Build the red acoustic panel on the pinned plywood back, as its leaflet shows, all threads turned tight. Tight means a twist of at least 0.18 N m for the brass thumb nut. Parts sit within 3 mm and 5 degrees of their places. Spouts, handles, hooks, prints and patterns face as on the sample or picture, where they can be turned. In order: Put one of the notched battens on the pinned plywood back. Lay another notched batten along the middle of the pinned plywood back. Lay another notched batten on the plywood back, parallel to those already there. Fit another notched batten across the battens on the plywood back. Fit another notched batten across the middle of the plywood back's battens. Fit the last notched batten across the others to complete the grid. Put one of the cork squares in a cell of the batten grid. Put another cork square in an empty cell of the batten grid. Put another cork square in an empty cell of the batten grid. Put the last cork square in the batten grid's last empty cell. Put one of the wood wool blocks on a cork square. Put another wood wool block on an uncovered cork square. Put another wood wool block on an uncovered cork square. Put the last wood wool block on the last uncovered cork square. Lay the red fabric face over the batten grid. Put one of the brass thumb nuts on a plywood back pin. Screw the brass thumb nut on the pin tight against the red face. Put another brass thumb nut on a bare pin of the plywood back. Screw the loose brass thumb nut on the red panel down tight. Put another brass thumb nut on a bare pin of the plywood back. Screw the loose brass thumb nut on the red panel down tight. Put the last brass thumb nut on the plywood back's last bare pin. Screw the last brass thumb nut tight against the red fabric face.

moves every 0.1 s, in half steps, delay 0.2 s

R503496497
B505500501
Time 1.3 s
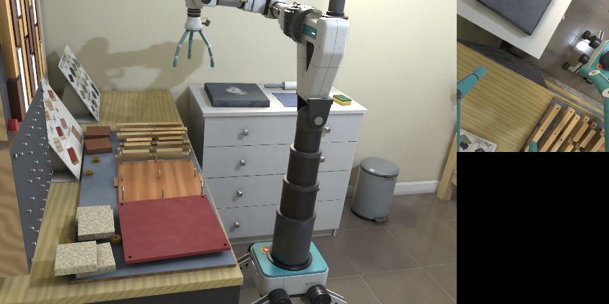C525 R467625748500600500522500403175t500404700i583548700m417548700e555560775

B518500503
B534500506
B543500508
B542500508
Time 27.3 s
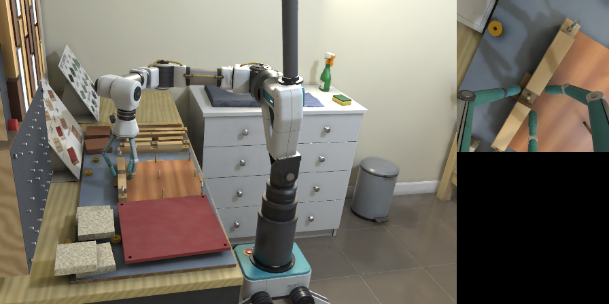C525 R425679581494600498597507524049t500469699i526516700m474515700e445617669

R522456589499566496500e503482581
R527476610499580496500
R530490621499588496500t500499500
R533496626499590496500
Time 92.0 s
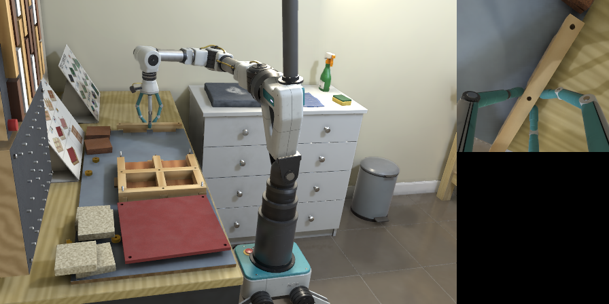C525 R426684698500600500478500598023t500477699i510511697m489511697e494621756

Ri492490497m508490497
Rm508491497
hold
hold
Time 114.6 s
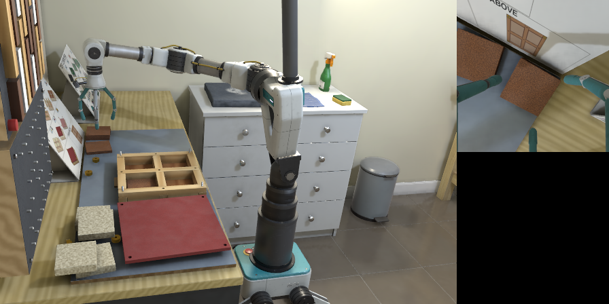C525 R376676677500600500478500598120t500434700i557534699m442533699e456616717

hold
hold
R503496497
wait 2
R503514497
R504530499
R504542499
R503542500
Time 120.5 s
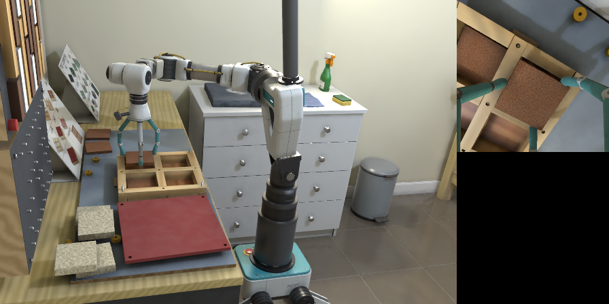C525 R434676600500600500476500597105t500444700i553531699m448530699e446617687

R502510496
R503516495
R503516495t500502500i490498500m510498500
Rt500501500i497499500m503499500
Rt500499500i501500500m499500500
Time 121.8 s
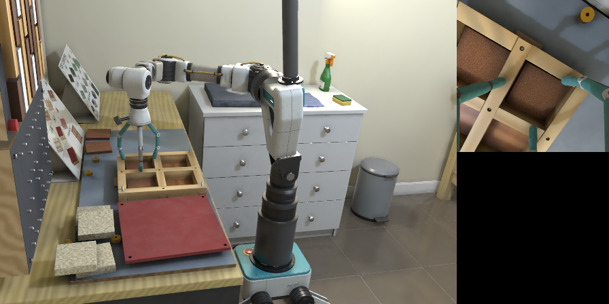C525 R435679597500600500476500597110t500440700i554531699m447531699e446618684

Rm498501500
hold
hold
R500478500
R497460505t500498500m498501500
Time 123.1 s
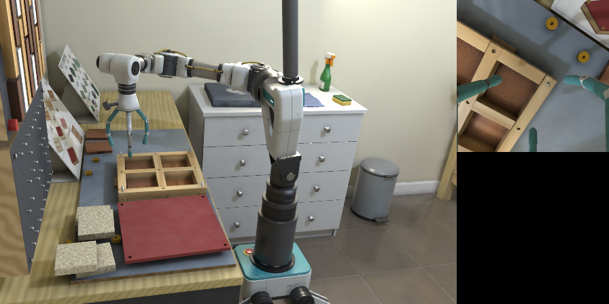C525 R419670612501600500473500596120t500434700i557533699m443533699e448615695

R397498599501492502500
R397498599501492502500
R399498597
R404500594500494500500
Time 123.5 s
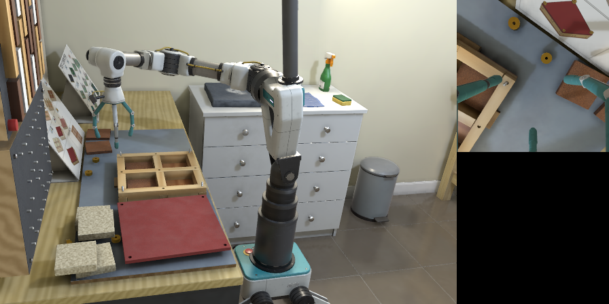C525 R403670627500600500468500595120t500434700i557533699m443533699e450614702

R417514582500494500500
R435530565
R459544542
R480548522
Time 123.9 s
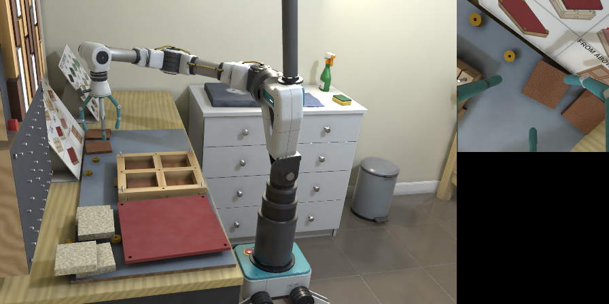C525 R389671641501600500465501594120t500434700i557533699m443533699e450614704

R494536508
hold
hold
hold
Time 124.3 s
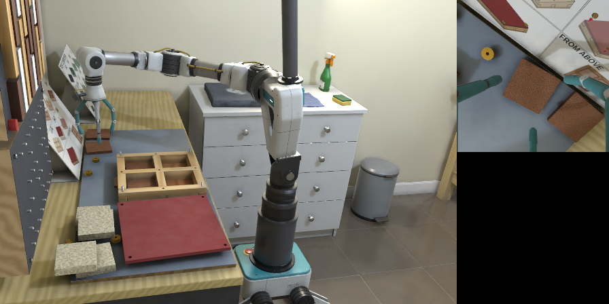C525 R384678645501600500465500594120t500434700i557533699m443533699e450617704

hold
R502516499
R503532500
R503544500500498503500
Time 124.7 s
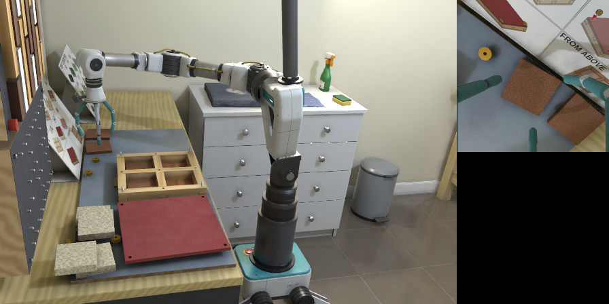C525 R384679645500600500465500594120t500434700i557533699m443533699e450618704

R503542500
R504540499
R503534497500500500500
R503524497
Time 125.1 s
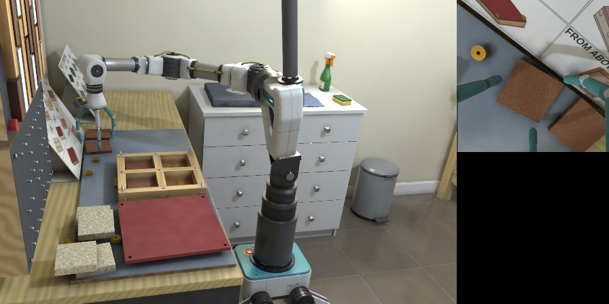C525 R384686646499600500464500593120t500434700i557533699m443533699e451621706

hold
hold
Rt500502500i497498500m503498500
Rt500505500i495497500m505497500
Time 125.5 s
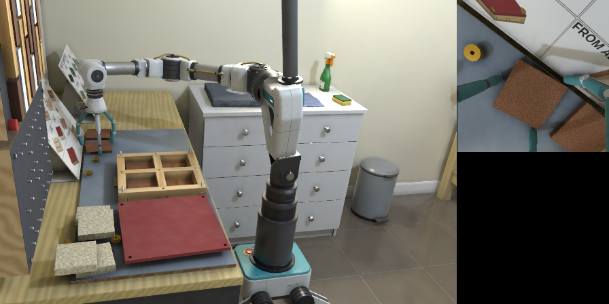C525 R384689645500600500464500593120t500434700i557533699m443533699e451622705

hold
Rt500505500i495497500m505497500
Rt500505500i499500500m501500500
Rt500505500
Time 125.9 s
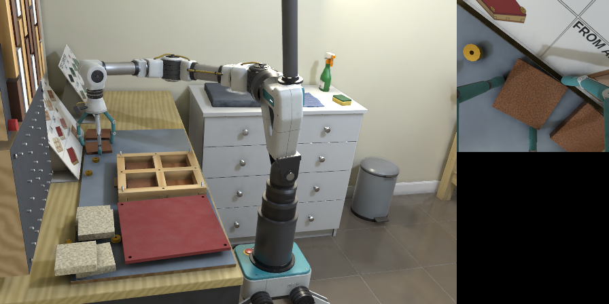C525 R384689645500600500464500593110t500439700i554530699m447530699e451622705

Rt500503500i494497500m506497500
Rt500505500i487492500m513492500
Rt500505500i486492500m514492500
Rt500506500i487494500m513494500
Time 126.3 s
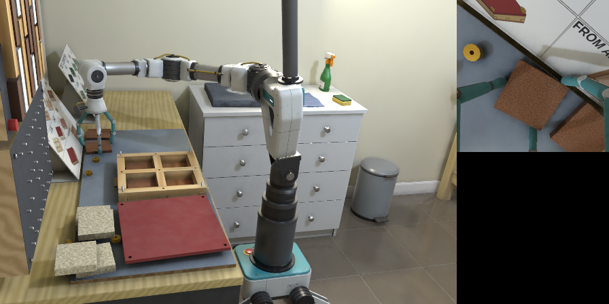C525 R384689645500600500464500593106t500442700i553529699m448529699e451622705

Ri487496500m513496500
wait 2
R502476499
R502452499
R503416497
R510392494
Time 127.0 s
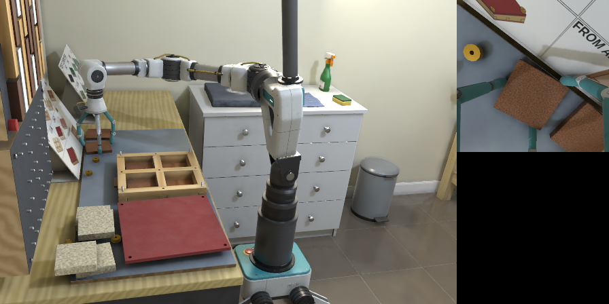C525 R384688645500600500464500593105t500443700i552529699m448529699e451621705

R535394473500502500500i486497500m514497500
R564414452
R593446430500504500500e501478502
R609472419
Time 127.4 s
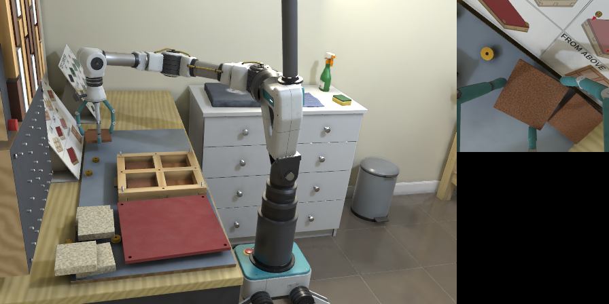C525 R386674644500600500464500593105t500443700i552530699m448530699e451615705

R617488413500504500500
R620494410502504499500
R622496409502506499500
R622498409
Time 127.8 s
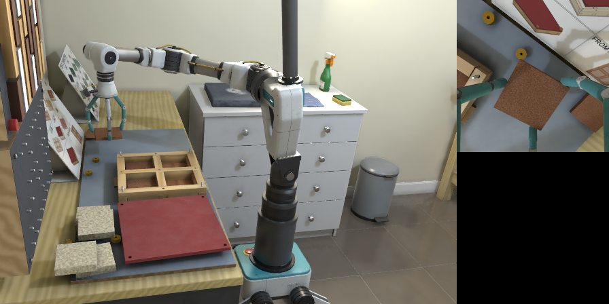C525 R402669632499600500466500594105t500444700i552530699m448530700e451613704

R623498407499504498500
R623498410499504498500t500503500m514497500
R623498410499504498500
R622498409i486497500
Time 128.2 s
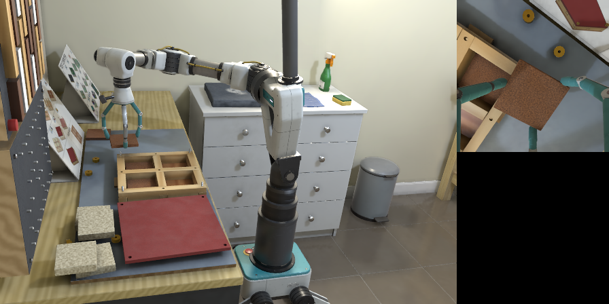C525 R420669617499600500469499595105t500444700i552530699m448530700e449614698

R622498409500504500500
R622498409500504500500
R622498409500506500500
R622498409
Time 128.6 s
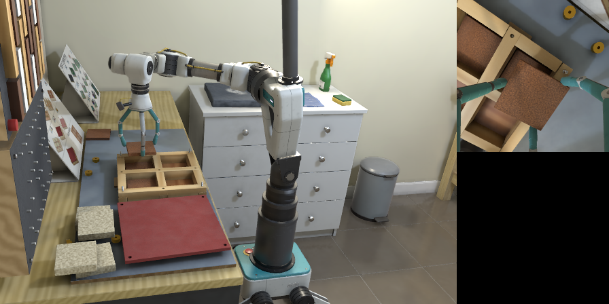C525 R439669603499600500471499596105t500444700i552530699m448530700e446614688

R622498409499506498500
R620498410
R613506416499504498500t500502500e503494407
R600514427499504498500
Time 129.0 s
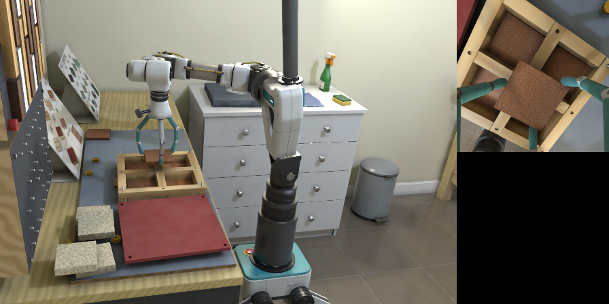C525 R457669589499600500473499596105t500444700i552530699m448530700e445613673

R574530448
R547538466
R524534482
R512520493
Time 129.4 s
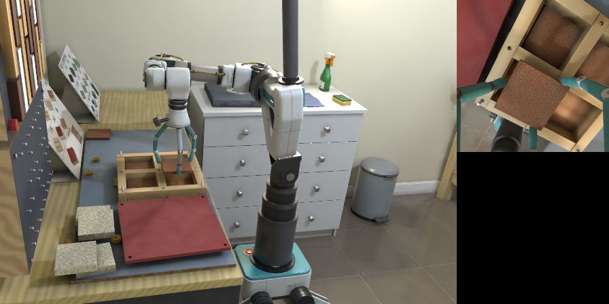C525 R471672578500600500475500597105t500444700i552530699m448530700e446613661

hold
R504500499500500500500
hold
R502498499
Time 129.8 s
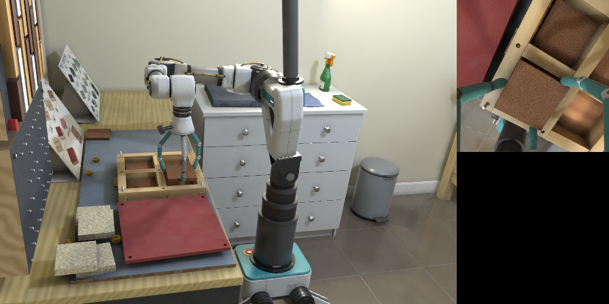C525 R473675577500600500475500597105t500444700i552530699m448530700e446615660

hold
R502498499
hold
R500500500
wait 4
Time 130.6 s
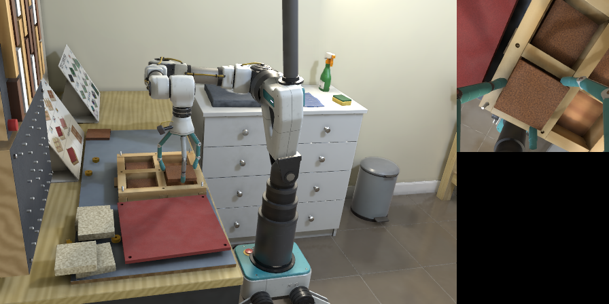C525 R473676577500600500475500597105t500444700i552530699m448530700e446615661

R502504496
R503510495
R503514495
R503516495i489498500m510498500
Rt500501500i496499500m503499500
Rt500499500i501500500m499500500
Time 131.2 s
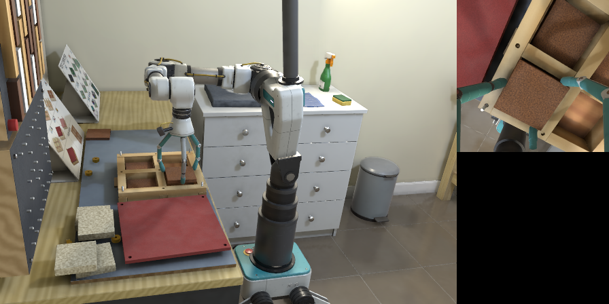C525 R473677577500600500475500597105t500444700i552530699m448530700e446616660

R503502495t500498500i501501500m499501500
R504500492t500499500
R504500489
R505500488i500499500
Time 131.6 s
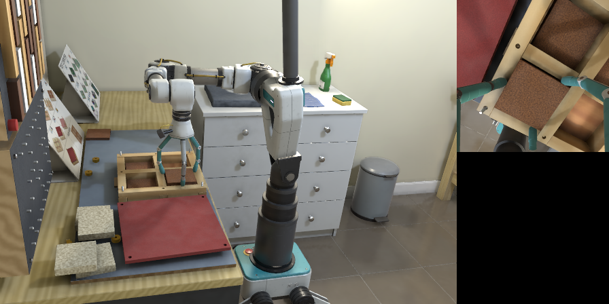C525 R473678576500600500475500597109t500442700i554531699m446531699e446617660

R505500488m501499500
R507500489t500497500i502500500m498500500
R505500491t500495500i504501500m497501500
Rt500496500m496501500
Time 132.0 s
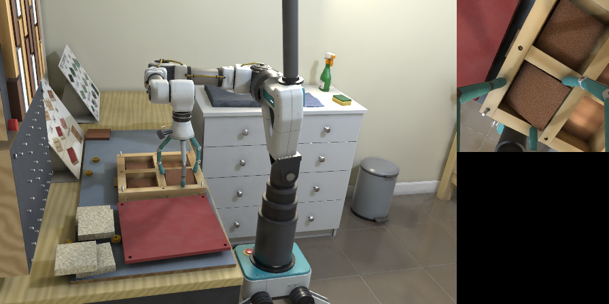C525 R473679575500600500475500597110t500442700i554532699m446532699e446617658

Ri503501500
Ri502501500m497501500
hold
hold
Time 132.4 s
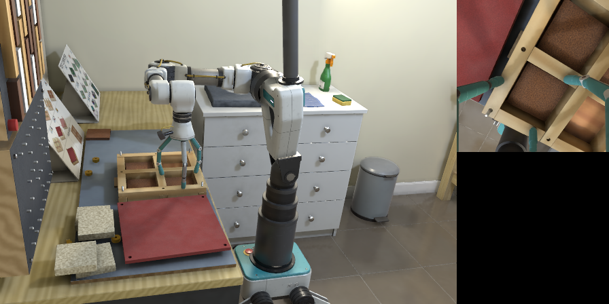C525 R473679574500600500475500597118t500438700i558534699m442534699e446617657

R501478502m499500501
R495458507t500496500i503501501m497501501
R475446529i502501500m499500500
R448450554i499499500m502499500
R425464578i497499500
R411480596501502502500i498499500
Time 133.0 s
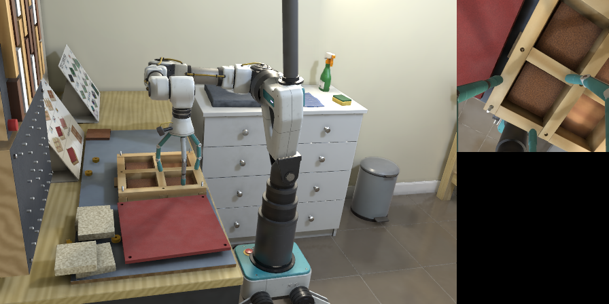C525 R471673576500600500475500597123t500434700i560535700m440534700e446614661

R404490604
R403496605501502502500
R401498606
R401498606502502499500m500500499
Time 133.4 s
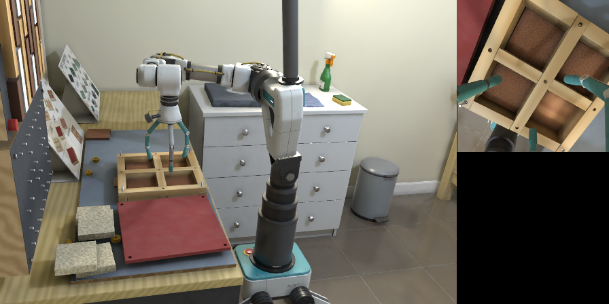C525 R458670590500600500476500597120t500434700i558533700m442533700e445614679

R400498607
R400498607500504500500
R400498607
R401498606
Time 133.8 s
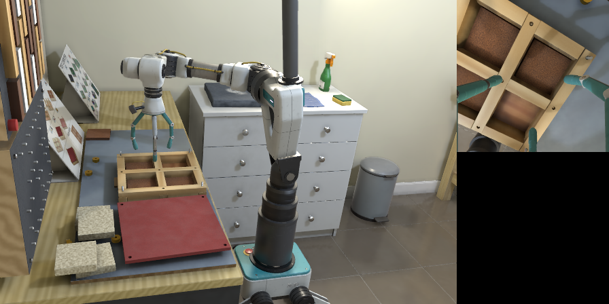C525 R442670607500600500477500597120t500434700i558533700m442533699e448615696

R401498606501502502500
R400498607
R400498607501502502500
R400498607501502502500
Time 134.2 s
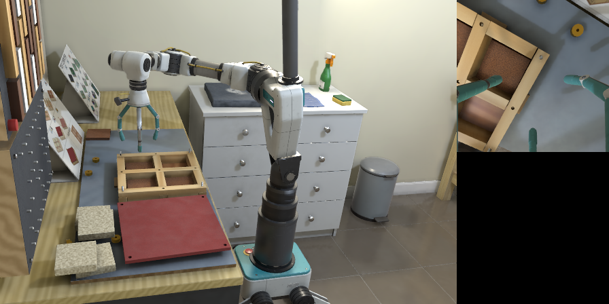C525 R426670624500600500478500598120t500434700i558533700m442533699e452616708

R401498606
R401498606501502502500
R401496606e516492531
R400496607501504502500
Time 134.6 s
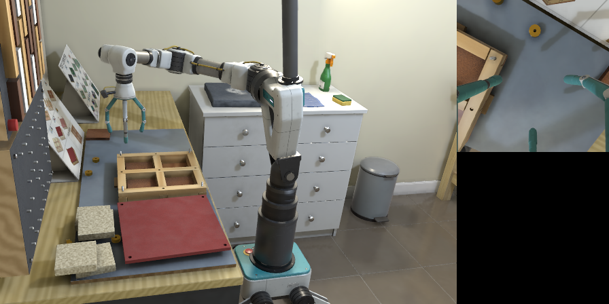C525 R411670641500600500479500598120t500434700i558533700m442533699e455616716

R400496607
R400498607
R401498606501502502500
R406500602
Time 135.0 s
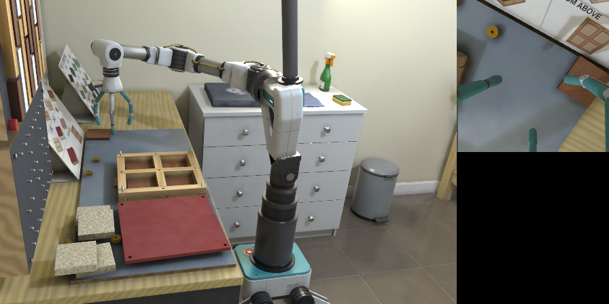C525 R395670657500600500481500598120t500434700i558533700m442533699e457615719

R418512589501502502500
R436528569
R459544545
R478550524
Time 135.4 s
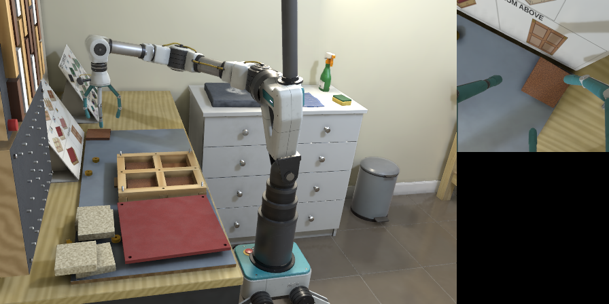C525 R380671673501600500482500598120t500434700i558533700m442533699e456614717

R493538511
R500520503
hold
hold
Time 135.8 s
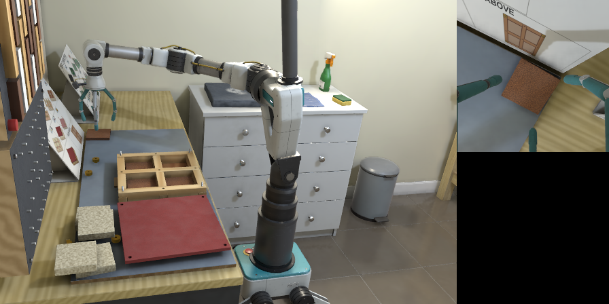C525 R376678677500600500482500598120t500434700i558533700m442533699e456617717

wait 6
R503496497
hold
hold
R504514499
R506532498
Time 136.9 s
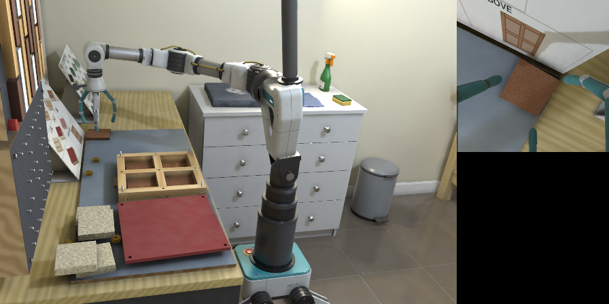C525 R376679677500600500482500598120t500434700i558533700m442533699e456617717

R504542499
R503542497
R503538497
R503534497
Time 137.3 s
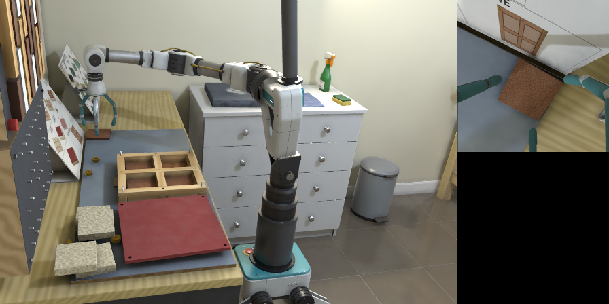C525 R376684677500600500482500598120t500434700i558533700m442533699e456619718

R504524499
hold
hold
Rt500502500i498499500m503498500
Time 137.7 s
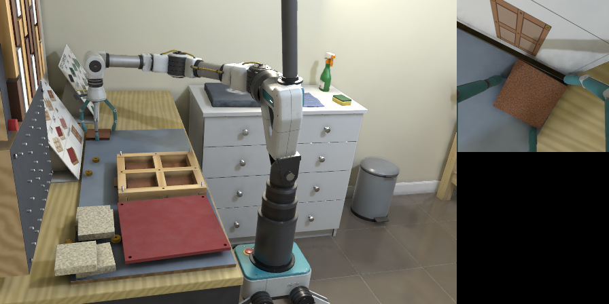C525 R376689677500600500482500598120t500434700i558533700m442533699e456621718

Rt500505500i496498500m505497500
Ri496497500m505497500
R502496499t500505500i496497500m505497500
Rt500505500i496497500m505497500
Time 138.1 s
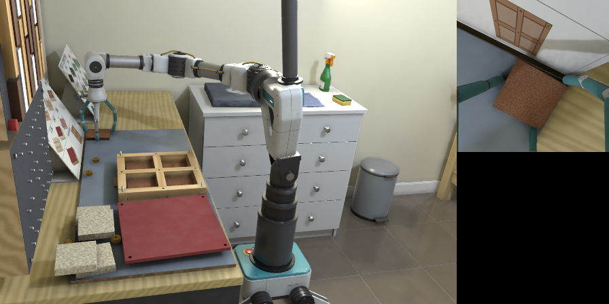C525 R377689677500600500482500598112t500438700i555532700m447531699e456622718

Rt500501500i500501500m501500500
Rt500503500i493497500m506497500
Rt500507500i487494500m512494500
Rt500508500m513493500
Ri489494500
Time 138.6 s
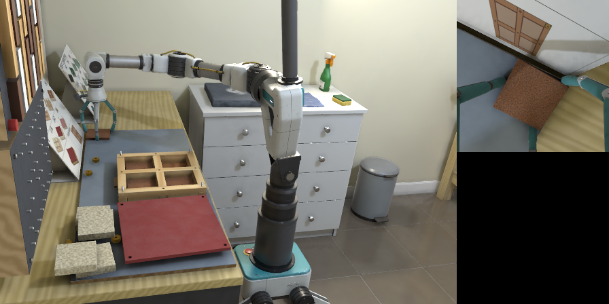C525 R376689677500600500482500598107t500442700i553530699m448529699e456622718

hold
Rt500503500i487496500m513496500
Rm513497500
Ri486497500
hold
R503494497m513498500
R503476497i487497500
R503452497t500502500i487498500
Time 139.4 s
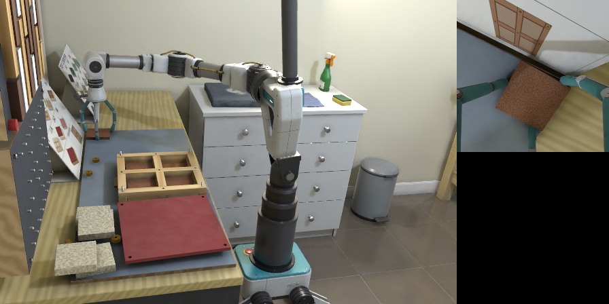C525 R376689677500600500482500598103t500446700i553529699m449528699e456622718

R504416499
R510392494m513498500
R535394473500498500500
R565414450t500501500
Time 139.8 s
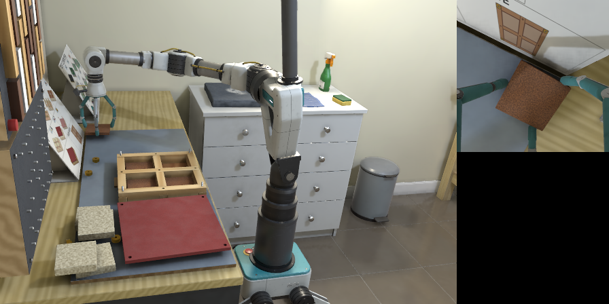C525 R377680677500600500482500598103t500446700i553529699m449528699e456618718

R593446430i487498500
R609470419500498500500m514498500
R617488413e515500524
R622494409m514499500e510504518
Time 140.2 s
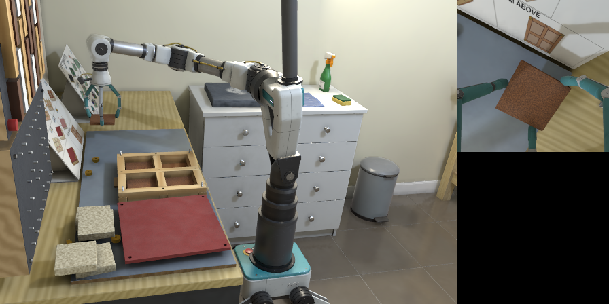C525 R387669668499600500481500598103t500446700i553530699m449528700e458614721

R623496407499498498500e506504510
R623498407
R622498409499496498500t500500499i486499500
R623498407
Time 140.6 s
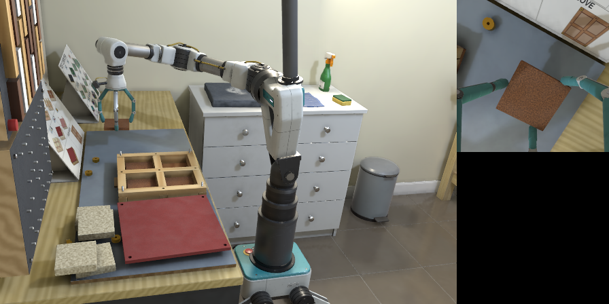C525 R406669654499600500480500598103t500446700i553530700m449529700e459615723

R623498407t500503500i489494500m511494500
R622498409500498497500
R622496409
R622496409
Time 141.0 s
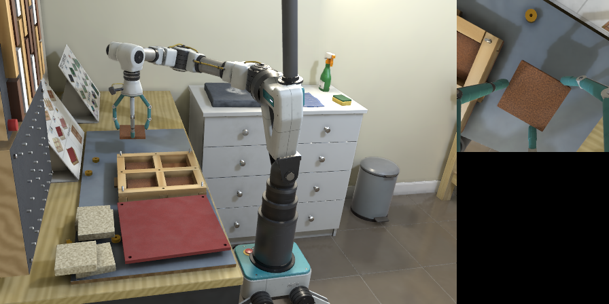C525 R424669640499600500478500598100t500448699i553527700m449527700e457615720

R622496409500498500500
R622498409e473494437
R623498407500496500500e471492428
R620500410e472492419
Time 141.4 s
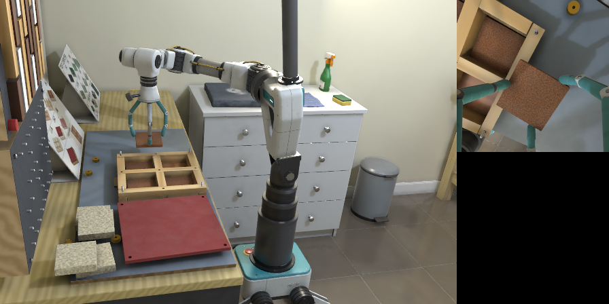C525 R442669626499600500478499597100t500449699i553527700m449526700e453615711

R613506414e473498418
R599514425499498498500
R574530446
R547540466
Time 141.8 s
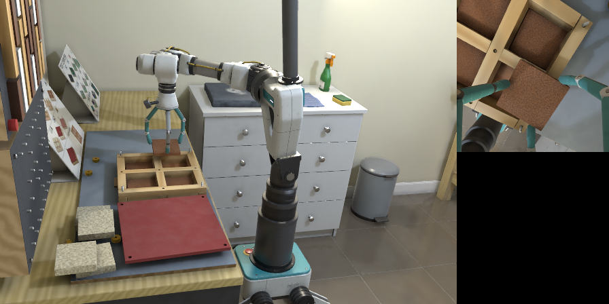C525 R459670612499600501476499597100t500449699i553527700m449526700e449614698

R526534484
hold
hold
hold
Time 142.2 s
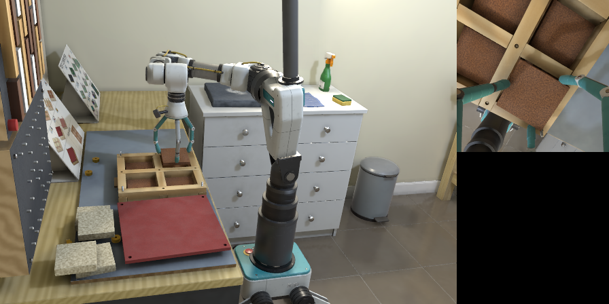C525 R465675608500600500476500597100t500449699i553527700m449526700e447616693

hold
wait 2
R503504497
R502510496
R503516495
